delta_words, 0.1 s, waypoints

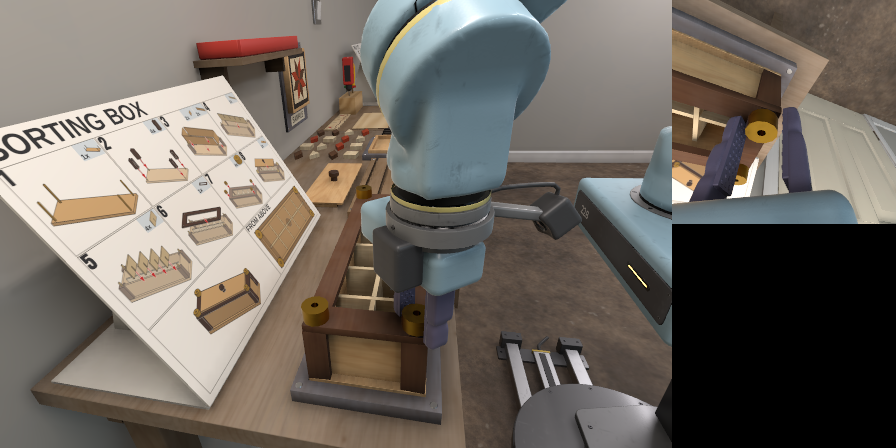R 62 213 224, 0 100 0, 41 -1 -91, 33. Base. Camera 297, -3 46 89, 100 7 0

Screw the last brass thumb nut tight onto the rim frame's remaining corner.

R right 3 away 3 ccw 16 close 1 B500500500
